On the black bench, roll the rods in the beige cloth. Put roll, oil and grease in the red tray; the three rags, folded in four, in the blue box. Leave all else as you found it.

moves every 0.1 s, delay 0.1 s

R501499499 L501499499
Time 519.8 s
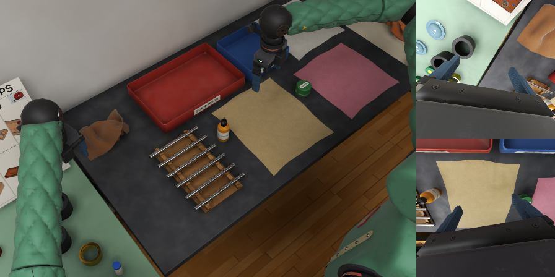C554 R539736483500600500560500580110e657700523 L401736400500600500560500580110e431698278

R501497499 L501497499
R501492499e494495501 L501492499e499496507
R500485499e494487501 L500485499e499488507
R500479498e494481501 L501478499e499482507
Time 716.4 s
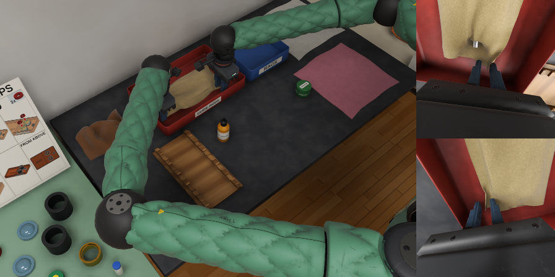C554 R504766501497600504438495578020e631690513 L455766469497600504563505422020e454691341

R501500500501500501497 L501498500500500500497
hold
R502500500500500500497 L502498499500500501497
hold
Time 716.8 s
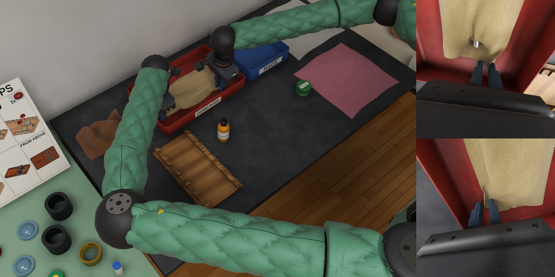C554 R504766501496600504438494578015e631690513 L455766470497600504563505422014e454691341

R502500500500500500497 L501498500500500500497
hold
R502500499500500500497 L502498500500500500497
hold
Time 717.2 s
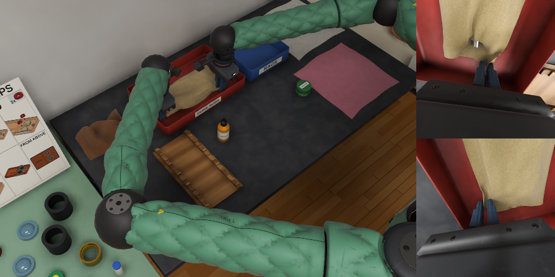C554 R504766501497600504438495578010e631690513 L455766469497600504563505422006e454690341

R501500500500500500497
hold
hold
hold
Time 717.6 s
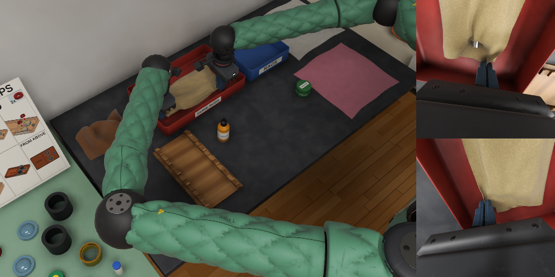C554 R504766501497600504438495578002e631690513 L455766469497600504563505422002e454690341

hold
R502500500500500500506 L501499500
hold
L501498500
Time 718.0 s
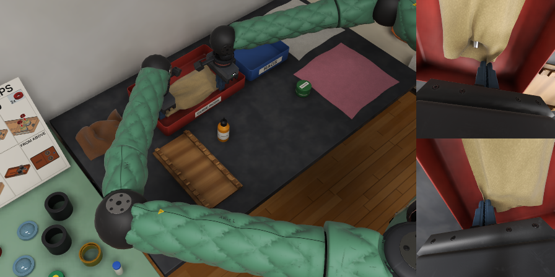C554 R504766501497600504438495578002e631690513 L455766470497600504563505422002e454691342

R501500500
L500498501
hold
hold
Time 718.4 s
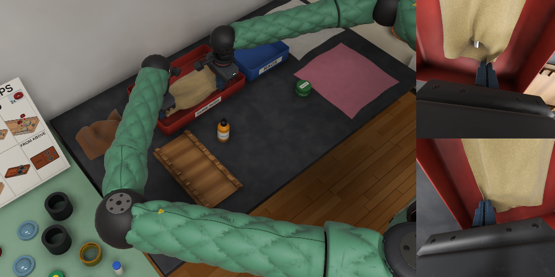C554 R504766502497600504438495578002e631690513 L455766470497600504563505422002e454691342

hold
R501500500 L501498500
hold
hold
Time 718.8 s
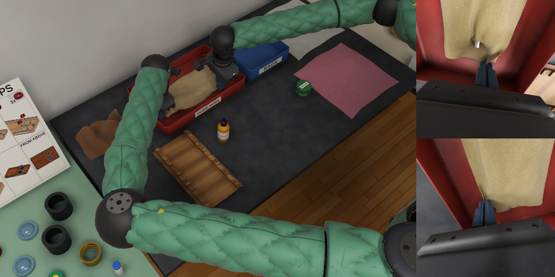C554 R504766502497600504438495578002e631690513 L455766470497600504563505422002e454691342

R502500500
hold
hold
R502500500500500500490
hold
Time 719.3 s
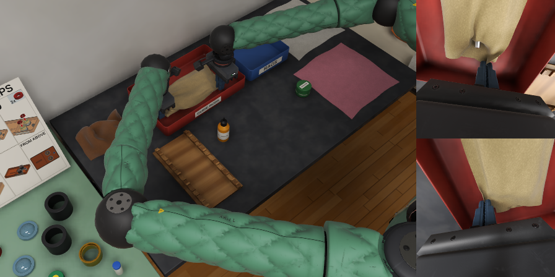C554 R504766502497600504438495578002e631690513 L455766470497600504563505422002e454691342

hold
hold
hold
R501499500 L501497501
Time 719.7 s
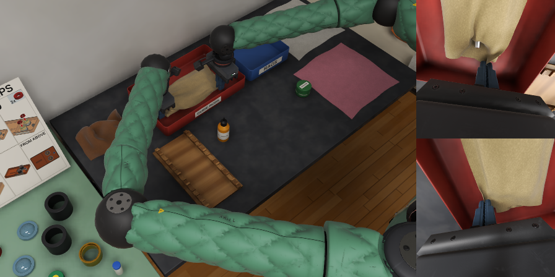C554 R504766502497600504438495578002e631690513 L455766470497600504563505422002e454691342

R501497500 L501496501
R501494501 L501494500
R500491501 L500491500
R500490501 L500490501
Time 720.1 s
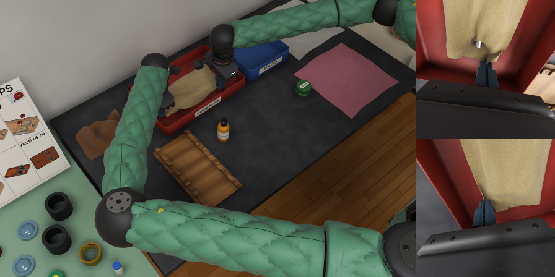C554 R503765502497600504438495578002e631690513 L455764470497600504563505422002e454690342

R500490502 L501491501
R499491503 L501491501
R499491502 L500491501
R499491502 L499491502
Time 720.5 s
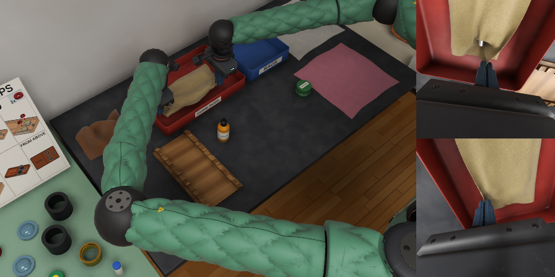C554 R503761503497600504438495578002e630688513 L454761471497600504563505422002e454689342

R499490503499500500500 L499491502
R498491503 L500492502499500500500
R498492503 L500492501
R499493503 L500492502499500499500
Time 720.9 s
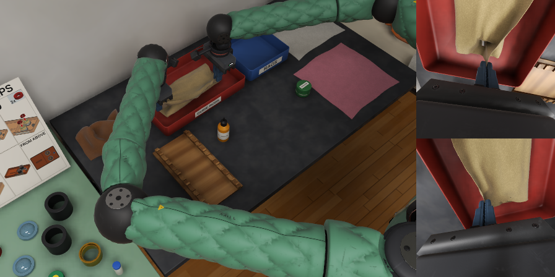C554 R501758505497600503438496578002e629687512 L453758472497600503562504422002e455688343

R499492504499500499500 L499492502
R498492504 L500492502
R498492503 L499491502499500500500
R498492503499500500500e489498495 L499491502
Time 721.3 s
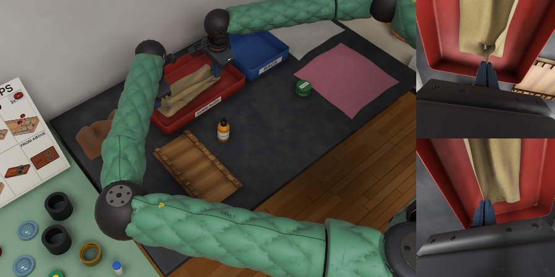C554 R500755506498600502438497578002e628686512 L453755473498600502563503422002e455687344

R498492504499500499500e487499494 L499491502499500499500
R498492504 L499491502
R498493504 L499492502
R498492505499500500500 L499492502499500500500
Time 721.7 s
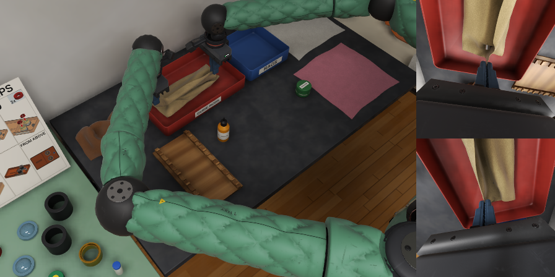C554 R498753508499600501438498578002e626684511 L452753474499600501562501422002e455686346

R498492504 L499491502
R499494503 L500493502
R500495501500500500500 L501495501500500499500
hold
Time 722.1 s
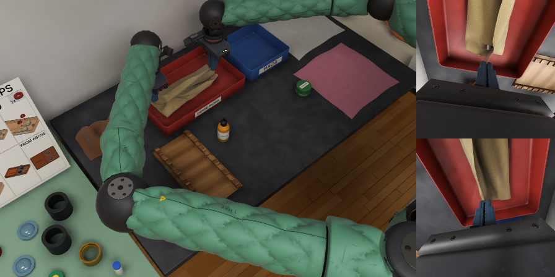C554 R497750510499600500438499578002e625683511 L451750475500600500562500422002e455685347

hold
hold
hold
hold
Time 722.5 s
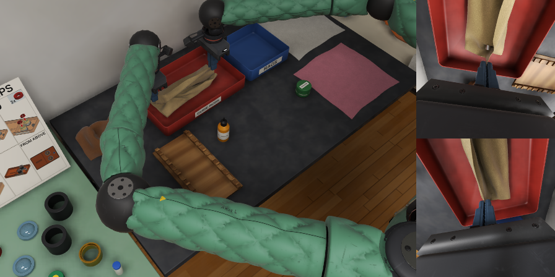C554 R497750510499600500438499578002e625683511 L451750475500600500563500422002e455685348

hold
hold
hold
hold
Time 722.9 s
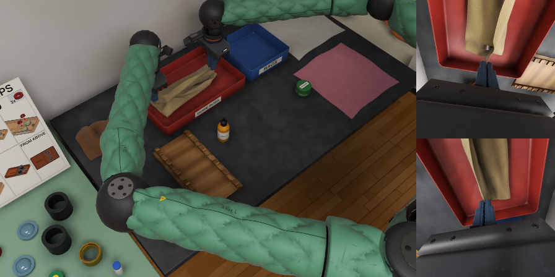C554 R497750510499600500438499578002e625683511 L451750475500600500562500422002e456685348

hold
hold
hold
hold
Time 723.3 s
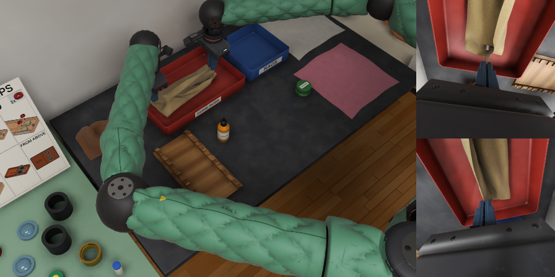C554 R497750510499600500438499578002e625683511 L451750475500600500562500422002e455685348

hold
hold
hold
hold
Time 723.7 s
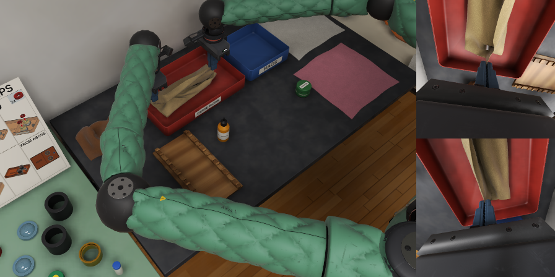C554 R497750510499600500438499578002e625683511 L451750475500600500562500422002e455685348

hold
hold
hold
hold
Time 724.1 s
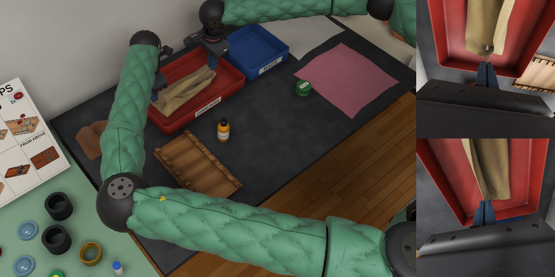C554 R497750510499600500438499578002e625683511 L451750475500600500562500422002e455685348

hold
hold
hold
hold
hold
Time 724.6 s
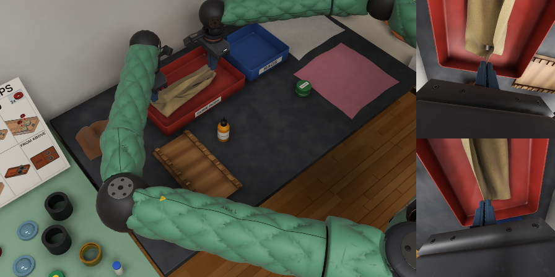C554 R497750510499600500438499578002e625683511 L451750475500600500562500422002e455685348

hold
hold
hold
hold
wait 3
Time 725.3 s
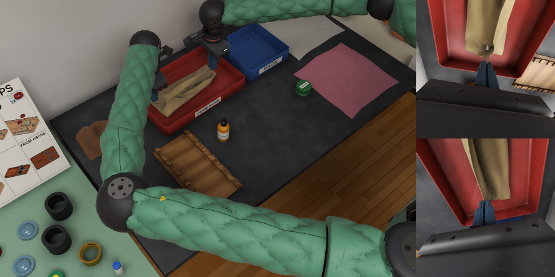C554 R497750510499600500438499578002e625683511 L451750475500600500562500422002e455685348

hold
hold
hold
hold
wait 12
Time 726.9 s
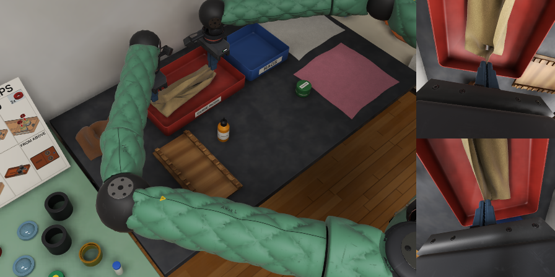C554 R497750510499600500438499578002e625683511 L451750475500600500562500422002e455685348

hold
hold
hold
hold
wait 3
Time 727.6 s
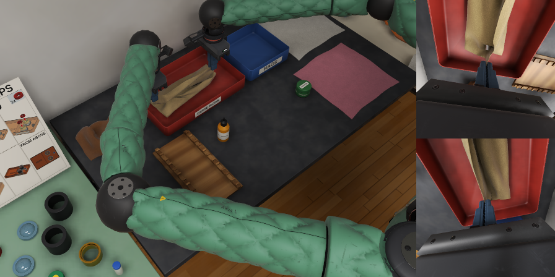C554 R497750510499600500438499578002e625683511 L451750475500600500562500422002e455685348

hold
hold
hold
hold
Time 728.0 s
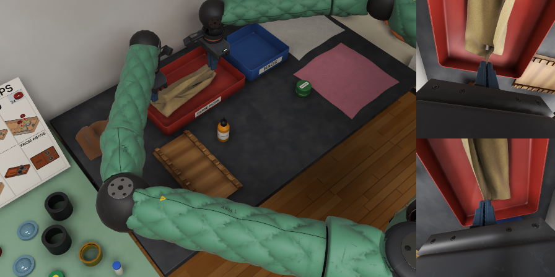C554 R497750510499600500438499578002e625683511 L451750475500600500562500422002e455685348

hold
hold
hold
hold
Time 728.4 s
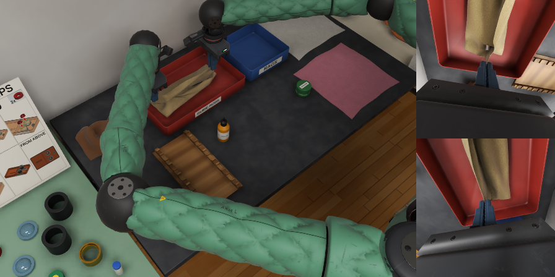C554 R497750510499600500438499578002e625683511 L451750475500600500562500422002e455685348

hold
hold
hold
hold
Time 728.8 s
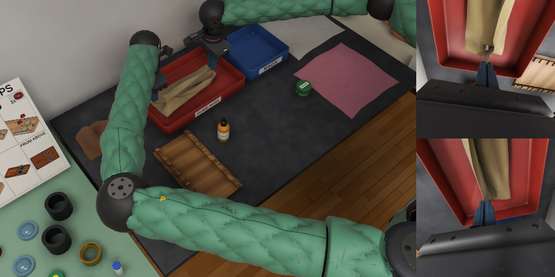C554 R497750510499600500438499578002e625683511 L451750475500600500562500422002e455685348

hold
hold
hold
hold
